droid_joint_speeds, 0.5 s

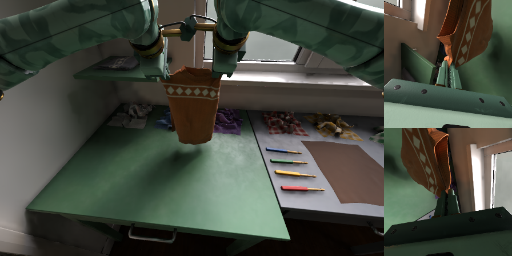R joints 119 20 -79 93 104 -110 17, 611 -46 1131, 64 6 -76, 77 -2 64, 3. L joints 118 30 -79 100 104 -106 12, 611 106 1121, 65 -6 -76, -76 -1 -65, 4. Torso joints 239. Base. Head 3 42. Camera 193 4 1279, 74 4 -67, 5 -100 0

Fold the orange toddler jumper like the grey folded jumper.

[-0.06, 0.06, -0.07, 0.21, 0.01, 0.01, 0.15, 1.00, -0.07, 0.07, -0.06, 0.20, -0.01, 0.02, 0.14, 0.95, 0.000, 0.000, 0.000, 0.000, 0.00, 0.00]
